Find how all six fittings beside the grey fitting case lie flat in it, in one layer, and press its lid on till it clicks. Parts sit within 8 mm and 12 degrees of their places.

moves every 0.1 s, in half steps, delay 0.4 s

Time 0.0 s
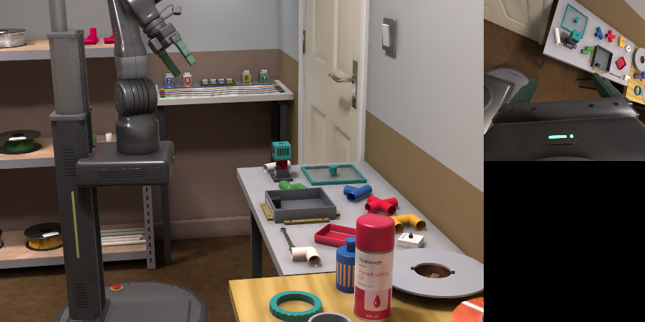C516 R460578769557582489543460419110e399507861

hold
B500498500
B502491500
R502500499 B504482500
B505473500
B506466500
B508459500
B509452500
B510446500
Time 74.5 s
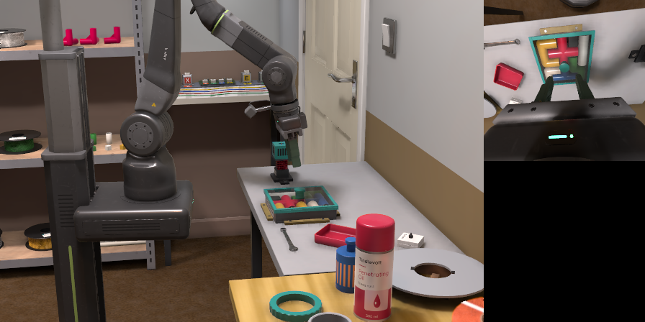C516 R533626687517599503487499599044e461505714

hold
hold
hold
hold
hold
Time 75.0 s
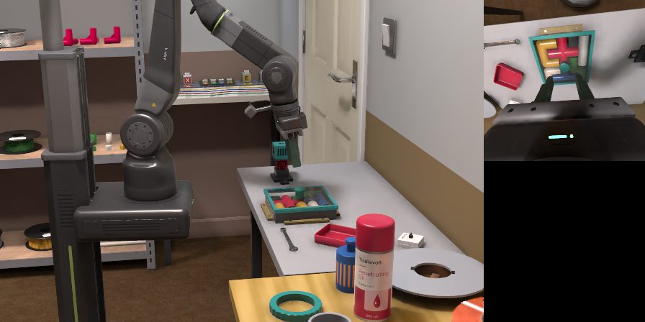C516 R533626687517599503487499599044e461505714

done
